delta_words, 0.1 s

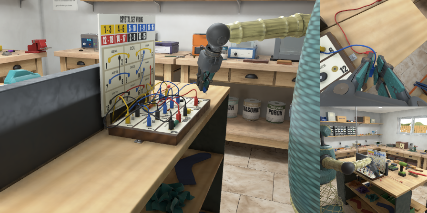R 181 259 1262, -14 89 43, 95 0 31, 11. Base. Camera 1219, 0 27 96, 100 -2 0

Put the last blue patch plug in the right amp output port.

R right 3 down 14 near 7 tipaway 2 cw 11 tipleft 1 close 3 B500500500
